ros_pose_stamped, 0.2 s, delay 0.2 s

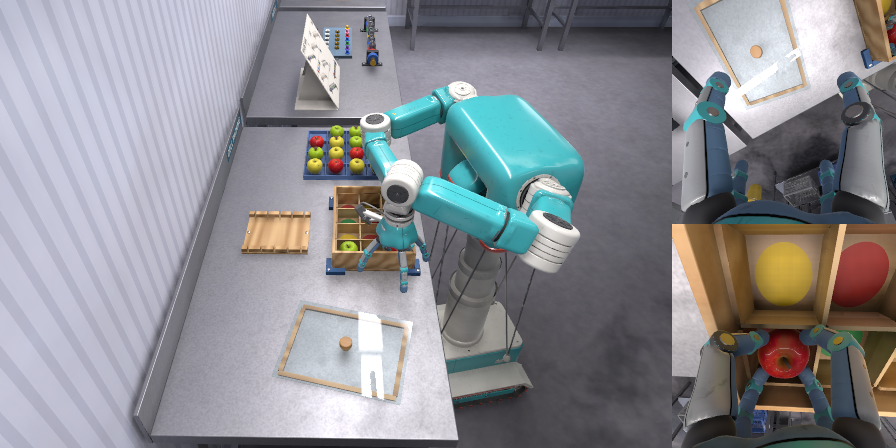R 357 108 51, -4 6 -100, -84 -54 0, 47, tips 0 -29 123, 30 0 123, 0 31 123, -32 0 123. L 467 386 296, 0 0 -100, 0 -100 0, 126, tips 0 73 123, 73 0 123, 0 -73 123, -73 0 123. Base. Camera 730 1081 1067, -14 -73 -67, -98 20 0
right_pose: {position: {x: 0.3570, y: 0.1084, z: 0.0514}, orientation: {x: -0.878, y: 0.477, z: 0.032, w: 0.016}}
right_gripper: {position: 0.0471}
right_thumb: {thumb_x: 0.0000, thumb_y: -0.0292, thumb_z: 0.1226}
right_index: {index_x: 0.0299, index_y: 0.0000, index_z: 0.1230}
right_middle: {middle_x: 0.0000, middle_y: 0.0313, middle_z: 0.1229}
right_ring: {ring_x: -0.0318, ring_y: 0.0000, ring_z: 0.1231}
left_pose: {position: {x: 0.4669, y: 0.3857, z: 0.2956}, orientation: {x: 1.000, y: 0.001, z: 0.001, w: 0.001}}
left_gripper: {position: 0.1261}
left_thumb: {thumb_x: 0.0000, thumb_y: 0.0727, thumb_z: 0.1231}
left_index: {index_x: 0.0728, index_y: 0.0000, index_z: 0.1231}
left_middle: {middle_x: 0.0000, middle_y: -0.0728, middle_z: 0.1231}
left_ring: {ring_x: -0.0728, ring_y: 0.0000, ring_z: 0.1231}
base: {forward: 0.0000, left: 0.0000, turn_left: 0.000}

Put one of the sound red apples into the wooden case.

right_pose: {position: {x: 0.3576, y: 0.1078, z: 0.0635}, orientation: {x: -0.878, y: 0.477, z: 0.032, w: 0.015}}
right_gripper: {position: 0.0524}
right_thumb: {thumb_x: 0.0000, thumb_y: -0.0317, thumb_z: 0.1226}
right_index: {index_x: 0.0331, index_y: 0.0000, index_z: 0.1230}
right_middle: {middle_x: 0.0000, middle_y: 0.0329, middle_z: 0.1229}
right_ring: {ring_x: -0.0333, ring_y: 0.0000, ring_z: 0.1231}
left_pose: {position: {x: 0.4670, y: 0.3857, z: 0.2954}, orientation: {x: 1.000, y: 0.001, z: 0.001, w: 0.001}}
base: {forward: 0.0002, left: 0.0000, turn_left: 0.000}
